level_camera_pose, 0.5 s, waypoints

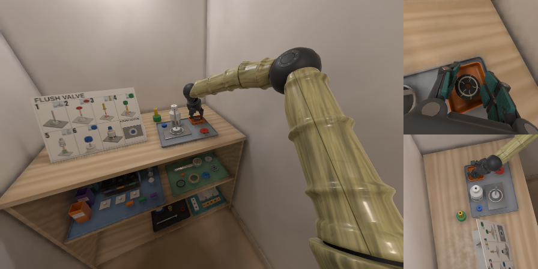R -34 396 862, 11 84 53, 98 0 -20, 54. Base. Camera 450, 0 54 84, 100 0 0
R492599466511584553598500480054 B500500500

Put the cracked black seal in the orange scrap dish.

R491601465511584554598500481065 B499500500
